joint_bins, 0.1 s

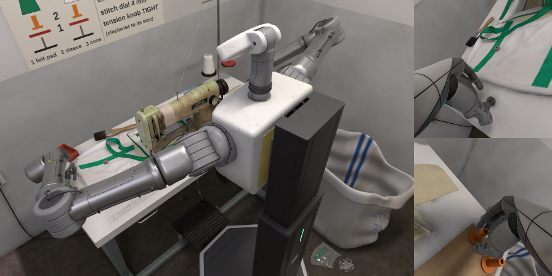R joints 30 100 -63 118 -135 70 -56, 379 -571 803, 0 0 -100, 27 -96 0, 32, tips 15 26 134, 26 74 135, 7 74 135, -11 43 71. L joints 40 72 -52 90 99 -43 -32, 645 437 798, 0 0 -100, -69 73 0, 17, tips 16 -27 122, 18 -74 123, 7 -47 80, -11 -43 71. Torso joints 689. Base. Camera -370 647 1776, 53 -53 -66, -73 -68 -4

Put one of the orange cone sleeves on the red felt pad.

128 126 128 127 127 128 128 77 128 128 128 128 128 128 128 128 128 128 128 128 128 128 128 128 128 128 128 42 128 128 128 128 128 128 128 128 128 128 128 128 128 128 128 128
